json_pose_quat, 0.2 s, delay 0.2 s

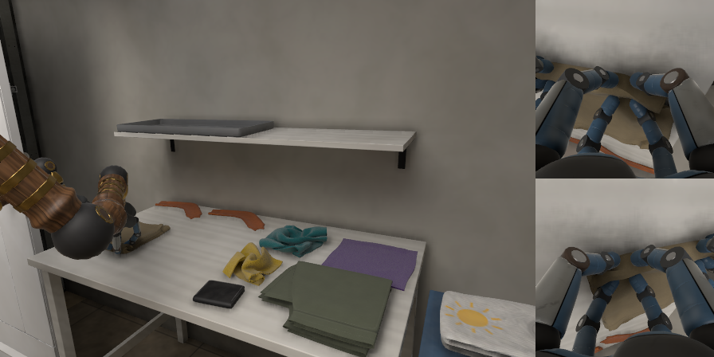R 659 -11 28, 19 35 -92, 64 66 39, 26, tips 0 -22 179, 25 0 180, 0 23 180, -27 1 179. L 660 147 29, 19 -35 -92, -65 66 -39, 29, tips 0 24 180, 25 0 180, 0 -25 179, -28 -3 179. Base. Camera -103 -1020 545, 85 46 -25, 47 -88 -3
{"right": {"position": [0.659, -0.011, 0.028], "rotation": [0.026, 0.359, 0.910, 0.204], "gripper": 0.026, "thumb": [0.000, -0.022, 0.179], "index": [0.025, 0.000, 0.180], "middle": [0.000, 0.023, 0.180], "ring": [-0.027, 0.001, 0.179]}, "left": {"position": [0.660, 0.147, 0.029], "rotation": [0.025, -0.360, 0.910, -0.204], "gripper": 0.029, "thumb": [0.000, 0.024, 0.180], "index": [0.025, 0.000, 0.180], "middle": [0.000, -0.025, 0.179], "ring": [-0.028, -0.003, 0.179]}, "base": [0.000, 0.000, 0.000]}

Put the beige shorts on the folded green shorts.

{"right": {"position": [0.664, -0.015, 0.026], "rotation": [0.025, 0.359, 0.910, 0.206], "gripper": 0.004, "thumb": [0.000, -0.014, 0.178], "index": [0.017, 0.000, 0.179], "middle": [0.000, 0.014, 0.179], "ring": [-0.019, 0.000, 0.179]}, "left": {"position": [0.665, 0.151, 0.026], "gripper": 0.008, "thumb": [0.000, 0.023, 0.179], "index": [0.015, 0.000, 0.179], "middle": [0.000, -0.015, 0.179], "ring": [-0.019, 0.000, 0.178]}}
